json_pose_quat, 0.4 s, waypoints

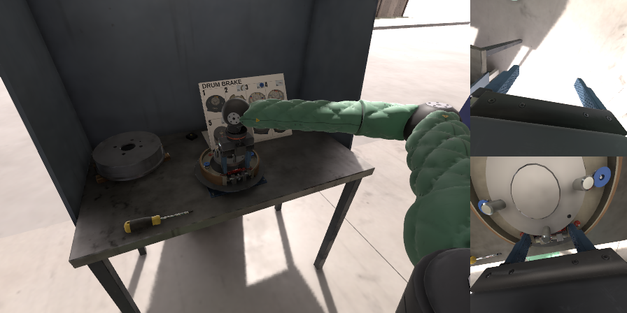R 682 -347 900, 0 0 -100, -12 -99 0, 75. L 542 525 1109, 0 0 -100, 0 100 0, 110. Base. Head -29 36. Camera 136 -40 1401, 71 -39 -59, -48 -88 0
{"right": {"position": [0.682, -0.347, 0.900], "rotation": [0.002, 0.998, -0.060, -0.002], "gripper": 0.075}, "left": {"position": [0.542, 0.525, 1.109], "rotation": [0.001, 0.000, -1.000, 0.001], "gripper": 0.110}, "base": [0.000, 0.000, 0.000], "head": [-0.501, 0.624]}

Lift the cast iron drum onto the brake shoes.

{"right": {"position": [0.730, -0.310, 1.014], "rotation": [0.002, 0.999, 0.039, -0.002]}, "left": {"position": [0.578, 0.373, 1.080], "rotation": [-0.062, -0.030, -0.998, 0.016]}, "head": [-0.499, 0.625]}
